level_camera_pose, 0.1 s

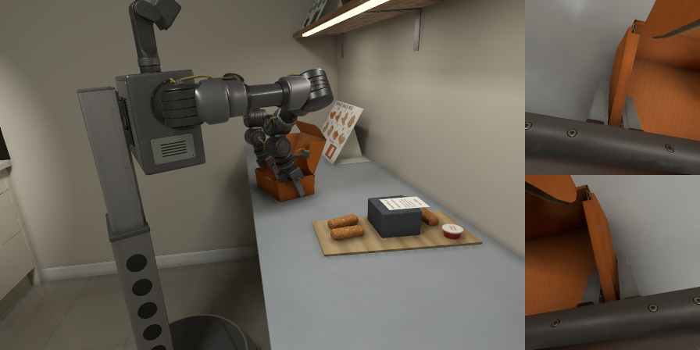R 108 469 1173, 36 92 15, 39 0 -92, 14. L 28 465 1377, 39 91 17, 39 0 -92, 10. Base. Camera 490, -2 31 95, 100 8 0
R527617543536592515539500408014 L507616594539591517539500408010 B500500500

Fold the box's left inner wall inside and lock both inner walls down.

R528622543541590516538499408024 L508621595542589518539500408014
